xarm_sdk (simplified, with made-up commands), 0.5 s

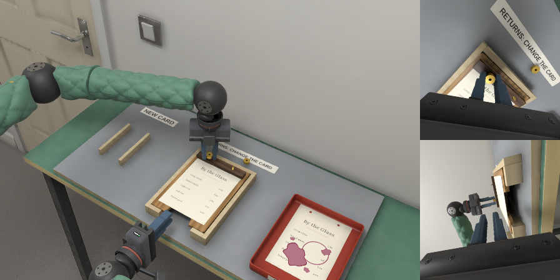R 657 -69 94, 94 34 -4, -4 -1 -100, 13. L 885 58 77, -1 0 -100, 79 -62 -1, 18. Base. Camera 331 -679 1026, 43 57 -69, 80 -60 0
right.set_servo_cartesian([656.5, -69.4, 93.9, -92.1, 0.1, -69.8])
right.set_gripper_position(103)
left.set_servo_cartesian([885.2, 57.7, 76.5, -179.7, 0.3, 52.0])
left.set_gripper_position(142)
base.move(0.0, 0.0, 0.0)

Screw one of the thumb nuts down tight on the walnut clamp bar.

right.set_servo_cartesian([656.6, -69.7, 93.3, -92.2, 0.1, -69.8])
left.set_servo_cartesian([885.2, 59.3, 77.0, -180.1, -0.1, -12.8])
left.set_gripper_position(0)
base.move(0.1, 0.0, 0.0)
